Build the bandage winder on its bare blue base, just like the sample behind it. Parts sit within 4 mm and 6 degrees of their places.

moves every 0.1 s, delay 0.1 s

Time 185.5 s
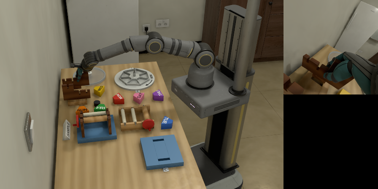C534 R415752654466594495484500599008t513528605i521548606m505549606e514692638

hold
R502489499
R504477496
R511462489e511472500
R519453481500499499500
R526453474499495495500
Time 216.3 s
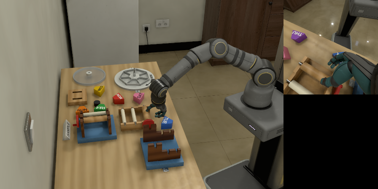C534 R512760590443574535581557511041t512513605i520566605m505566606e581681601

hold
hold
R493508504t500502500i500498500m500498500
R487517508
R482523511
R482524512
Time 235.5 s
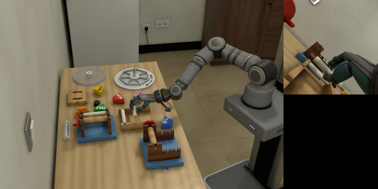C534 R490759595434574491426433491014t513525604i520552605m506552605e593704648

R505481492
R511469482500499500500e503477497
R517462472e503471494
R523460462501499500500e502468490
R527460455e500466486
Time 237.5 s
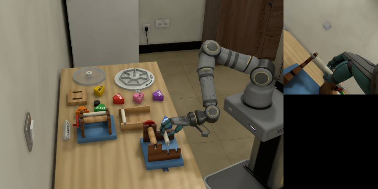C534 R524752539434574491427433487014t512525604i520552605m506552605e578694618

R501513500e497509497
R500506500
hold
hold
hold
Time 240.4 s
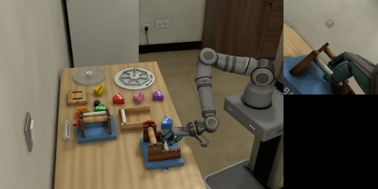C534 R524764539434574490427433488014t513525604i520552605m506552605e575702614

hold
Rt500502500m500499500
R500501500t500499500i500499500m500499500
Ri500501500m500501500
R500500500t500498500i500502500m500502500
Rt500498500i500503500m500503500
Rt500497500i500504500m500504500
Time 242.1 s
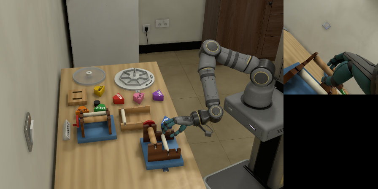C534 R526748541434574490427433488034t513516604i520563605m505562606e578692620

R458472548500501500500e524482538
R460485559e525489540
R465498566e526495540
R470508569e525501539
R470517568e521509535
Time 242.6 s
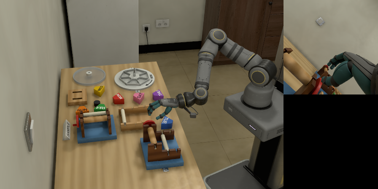C534 R511737558434574490427433488034t513516604i520563605m505562606e587685633

R468523565499501500500e516516530
R464529560e508524523
R460532555e502531518
R458537549500501500500e496536512
R459540543e493539507
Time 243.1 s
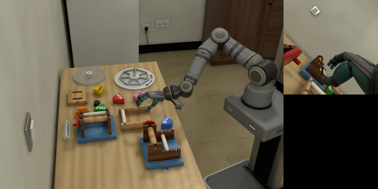C534 R498746582433574490427433490034t513516604i520563605m505562606e593691644

R465539533e491538502
R473535522
R484524512
hold
R497505502
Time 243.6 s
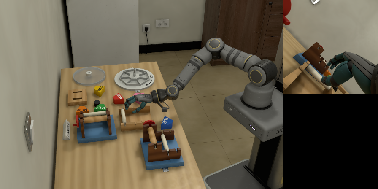C534 R485760595434574491427433490034t513516604i520563605m505562606e590705646

hold
hold
hold
R492508498t500502500i500497500m500498500
R484517496t500504500i500498500m500497499
R479524495t500502500i500498500m500498500
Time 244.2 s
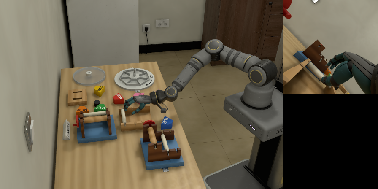C534 R484761595433574491427433490033t513516604i520562605m505562606e590706645

R479524496t500503500i500499500m500498500
R485517498t500499500m501500500
Rt500499500
Rt500499500m500501500
Rt500503500i500497500m500497500
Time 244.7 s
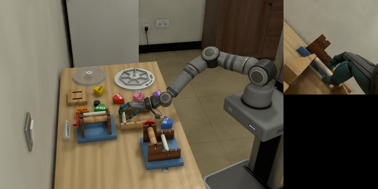C534 R477769594434574491427433490029t513519604i520560605m506560605e585713640

Rt500505500i500495500m500495500
Ri500495500m500495500
Rt500504500i500495500m500495500
Rt500504500i500495500m500495500
Rt500504500i500495500m500495500
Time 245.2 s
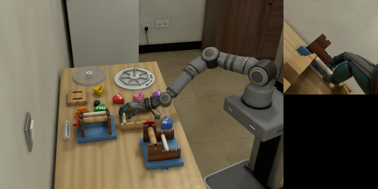C534 R477769594434574491427433490019t513523604i520555605m506555605e585714640

Rt500499500i500495500m500495500
Rt500503499i500498499m500498499
Rt500505499
Ri499500499
hold
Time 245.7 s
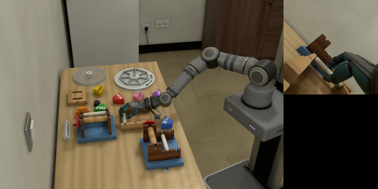C534 R477769594434574491427433490015t513524605i520552605m506552605e585714640

Rt500504499
Ri500498500
hold
hold
R500495499
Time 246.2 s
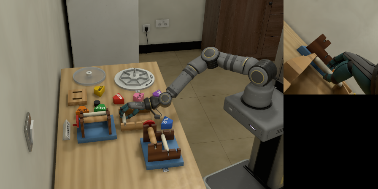C534 R477769594434574491427433490015t513525604i520552606m506552605e585714640

R500489499
R500482500
R500478500
R500476500e503484503
R500478500e502486502
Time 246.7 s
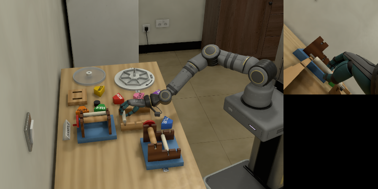C534 R477764594434574491427433490015t513525604i520552606m506552605e585710640

R500484499e502491502
hold
hold
hold
hold
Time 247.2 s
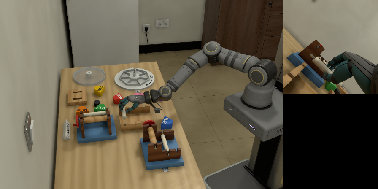C534 R477759594434574491427433490015t513525604i520552606m506552605e586707641

R506491494
R514482487499500501500
R525472477499500502500
R534467469499500503500
R541465461499500503500e508470500
R546466457499500503500e508472499
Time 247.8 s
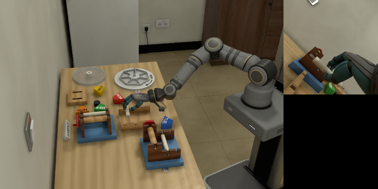C534 R483752588432573490428432491015t513525604i520552606m506552605e588700642

R548468455500500503500e506475496
R549470454500499503500e504477494
R549472452500499503500e499480487
R548476449500499503500e495484484
R545480445499500503500e488490476
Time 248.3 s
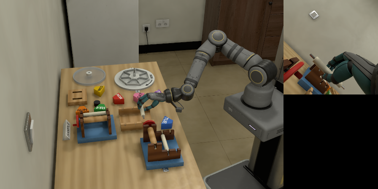C534 R501740571429570489431428491015t513525604i520552606m506552605e590691640

R542485441499500503500e482497470
R541494441499500503500e478502464
R543504443500499503500e476509460
R546519453500499503500e476517461
R547532466500499503500e478523465
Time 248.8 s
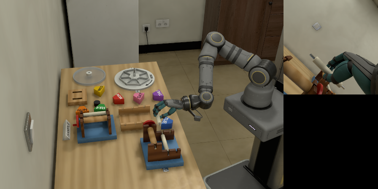C534 R518735549426567488434426491015t513525604i520552606m506552605e583689629

R541543481e482528472
R532548492
R521544499500500501500
R512536501
R505524501
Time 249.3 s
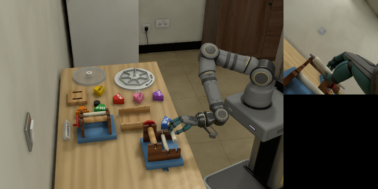C534 R532750540425565488436424491015t513525604i520552606m506552605e576699618

R501514501
R500507500t501503499
hold
hold
hold
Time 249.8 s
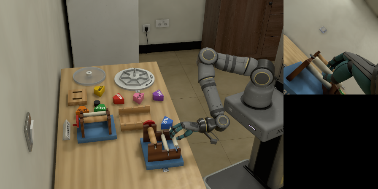C534 R533756540424564488436423491015t513524604i520552606m506552605e575702616

hold
R499500501
R499501502500499500500
R499503502
R500505501
R500506500
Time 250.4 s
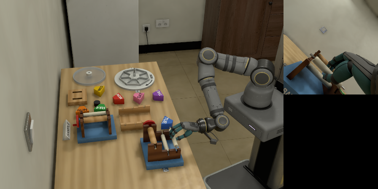C534 R533757541424564487436423490015t513524604i520552606m506552605e575702616

R500507500
R500506500
R500506500
hold
R500503500
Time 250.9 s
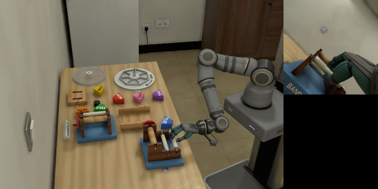C534 R533759541424564487437423490015t513524604i520552606m506552605e575704615

hold
hold
hold
R499504500501499500500
R499508500
R499509500
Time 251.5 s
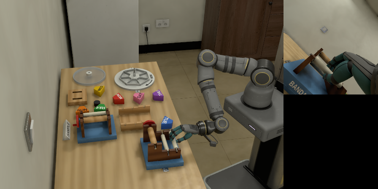C534 R533760541424564487437423490015t513524604i520552606m506552605e575704615

R500507500
hold
R500502501
hold
hold
hold
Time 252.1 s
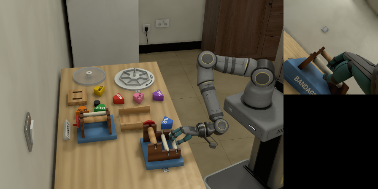C534 R533763541424564487437423489015t513525604i520552606m506552605e574705614

hold
Rt500502500i500499500m500499500
R499501500t500499500i500499500m500499500
Ri500501500m500501500
R500500500t500498500i500502500m500502500
R500499500t500498500i500503500m500503500
Rt500496500i500506500m500506500
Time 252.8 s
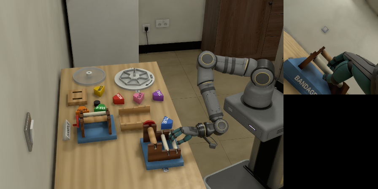C534 R533763541425564487437423489017t513523604i520553606m506553606e574705614

Rt500495500i500507500m500507500
R501498501
R507492502e501497506
R513482503e503493507
R513467502t500494500i500506499m500506499e505483512
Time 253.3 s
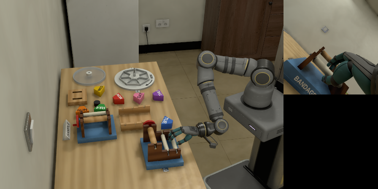C534 R534762541425564487437423489030t513518604i520561606m506561606e574705614

R508454501t500488500i500511499m500512499e508474514
R498445500t500486500i500513500m500514500e511468516
R490443498e512469516
R487451498
R488462498
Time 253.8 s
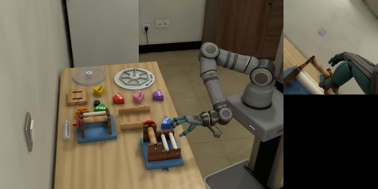C534 R536746541425564487436424489056t513505604i520574606m506574605e577696620

R491476499
R495487499
hold
hold
hold
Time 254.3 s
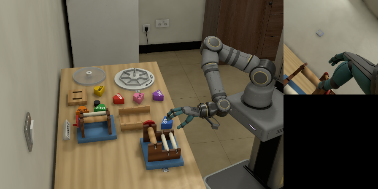C534 R533736541425564487436424489059t513503604i520575606m506576605e580691622

hold
hold
hold
hold
hold
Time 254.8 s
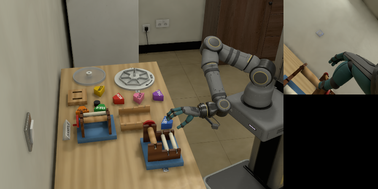C534 R533736541425564487437423489059t513503604i520575606m506576605e580691622

hold
hold
hold
hold
hold
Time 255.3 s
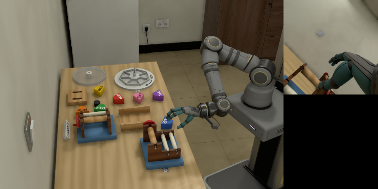C534 R533736541425564487437423489059t513503604i520575606m506576605e580691622

done
